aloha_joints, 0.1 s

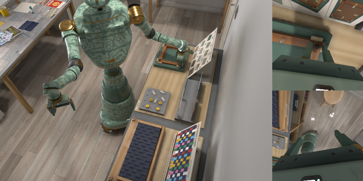R joints 75 -4 39 55 68 158 80, 576 -360 403, 0 1 -100, 0 -100 -1, 110. L joints -23 21 49 93 67 -110 48, 131 583 74, 0 1 -100, 83 -56 0, 32. Torso joints 491. Base. Camera 1413 -76 1510, -61 12 -79, 26 96 -6
[-0.396, 0.362, 0.850, 1.616, 1.163, -1.911, 0.832, 0.30, 1.314, -0.071, 0.679, 0.962, 1.189, 2.758, 1.388, 1.00, 0.491, 0.000, 0.000, 0.000]

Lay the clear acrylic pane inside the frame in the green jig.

[-0.396, 0.363, 0.852, 1.620, 1.170, -1.919, 0.838, 0.30, 1.313, -0.071, 0.678, 0.961, 1.190, 2.757, 1.389, 1.00, 0.491, 0.000, 0.000, 0.000]
